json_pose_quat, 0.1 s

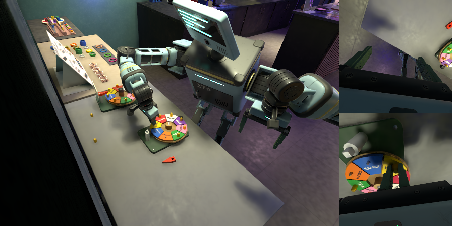R 473 -142 64, -25 6 -97, -23 -97 0, 13. L 457 329 265, 0 0 -100, 0 -100 0, 110. Base. Camera 1009 329 740, -62 -43 -65, -60 80 5
{"right": {"position": [0.473, -0.142, 0.064], "rotation": [0.015, -0.985, 0.116, 0.128], "gripper": 0.013}, "left": {"position": [0.457, 0.329, 0.265], "rotation": [0.000, 1.000, 0.001, 0.000], "gripper": 0.110}, "base": [0.000, 0.000, 0.000]}

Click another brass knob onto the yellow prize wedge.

{"right": {"position": [0.473, -0.143, 0.069], "rotation": [0.013, -0.985, 0.116, 0.127], "gripper": 0.006}}
